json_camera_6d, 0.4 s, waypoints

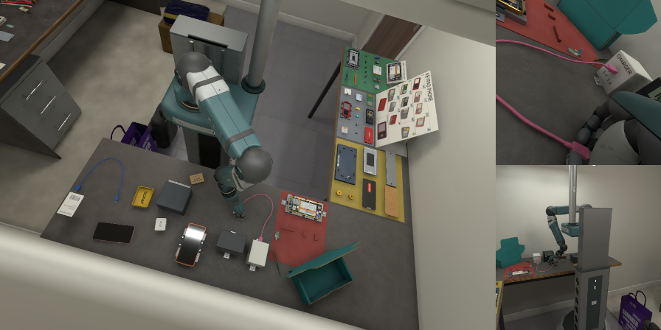R -54 212 1128, -13 43 89, 52 80 -31, 5, tips 18 32 106, 18 60 107, 7 44 74. Base. Camera 1102, 14 -43 -89
{"arm": {"position": [-0.054, 0.212, 1.128], "rotation": [0.845, -0.422, 0.330, 0.518, 0.798, -0.307], "gripper": 0.005, "thumb": [0.018, 0.032, 0.106], "index": [0.018, 0.060, 0.107], "middle": [0.007, 0.044, 0.074]}, "base": [0.000, 0.000, 0.000]}

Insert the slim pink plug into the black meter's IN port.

{"arm": {"position": [-0.055, 0.212, 1.131], "rotation": [0.839, -0.426, 0.338, 0.526, 0.795, -0.302], "gripper": 0.000, "thumb": [0.020, 0.052, 0.095], "index": [0.022, 0.042, 0.096], "middle": [0.007, 0.044, 0.071]}, "base": [0.000, 0.000, 0.000]}
